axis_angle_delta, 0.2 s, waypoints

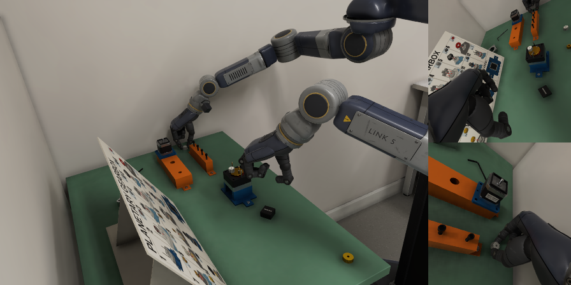R 511 -595 17, 0 0 -100, 96 -26 0, 3, tips 15 33 125, 16 57 126, 6 44 68, -10 41 60, -21 40 55. L 509 -59 171, 0 0 -100, -57 82 0, 27, tips 16 -18 107, 16 -76 108, 6 -44 74, -10 -40 66, -22 -39 60. Base. Camera 846 462 607, -35 -81 -47, -90 44 -9

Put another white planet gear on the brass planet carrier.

right position: 0.0 0.2 0.9; gripper: 0.0; thumb: 0.1 0.6 -0.1; index: 0.0 -0.6 -0.2; middle: 0.0 0.0 0.0; ring: 0.0 0.0 0.0; little: 0.0 0.0 0.0
left gripper: 2.7; thumb: 0.0 0.0 0.0; middle: 0.0 0.0 0.0; ring: 0.0 0.0 0.0; little: 0.0 0.0 0.0
base: 0.0 0.0 0.0
